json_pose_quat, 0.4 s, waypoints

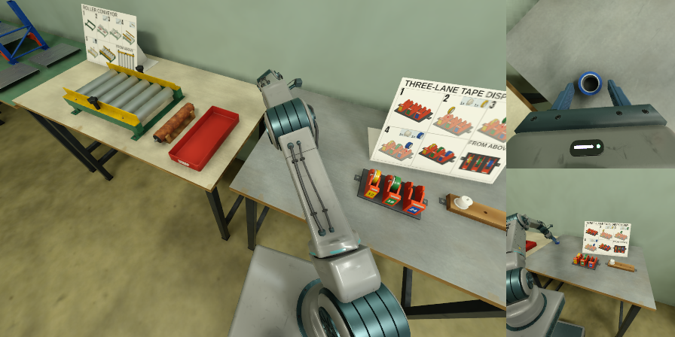R 743 234 40, 34 -44 -83, -80 -60 -1, 64. Base. Camera -7 173 665, 56 18 -81, 31 -95 0
{"arm": {"position": [0.743, 0.234, 0.040], "rotation": [0.127, 0.856, -0.428, 0.260], "gripper": 0.064}, "base": [0.000, 0.000, 0.000]}

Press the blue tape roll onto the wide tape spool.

{"arm": {"position": [0.745, 0.233, 0.016]}, "base": [0.000, 0.000, 0.001]}
